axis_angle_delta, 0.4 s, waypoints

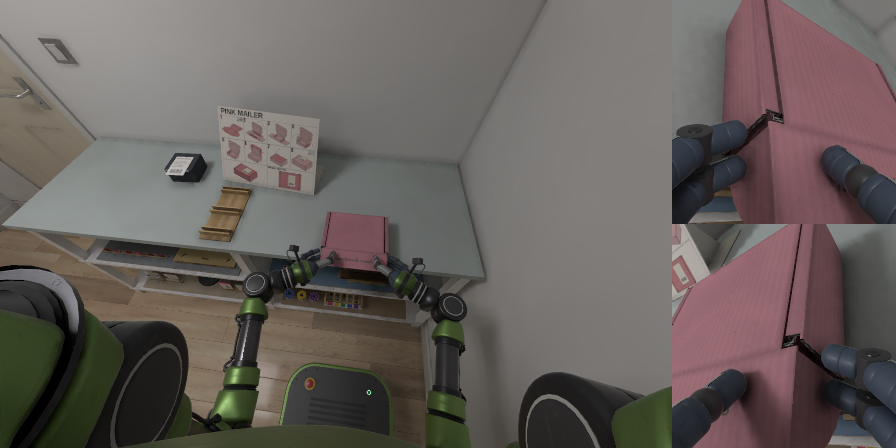R 492 -103 859, 78 45 -45, 19 -84 -51, 45, tips 0 -31 146, 12 31 147, -12 30 146. L 492 95 860, 78 -44 -44, -18 -84 52, 44, tips 0 31 146, 12 -30 146, -12 -29 146. Base. Head 7 54. Camera 103 9 1586, 58 7 -81, 12 -99 0

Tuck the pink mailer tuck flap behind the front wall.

right position: 0.2 0.0 -1.0; rotation: 1.00 -0.02 0.01 1.6; thumb: 0.0 0.0 0.0; index: 0.0 0.0 0.0; middle: 0.0 -0.1 0.1
left position: 0.2 0.0 -1.0; rotation: -0.95 0.06 -0.30 1.7; gripper: 4.5; thumb: 0.0 0.1 0.0; index: 0.0 0.0 0.0; middle: 0.0 0.1 0.1
base: 0.0 0.1 0.0
head: -0.1 0.0
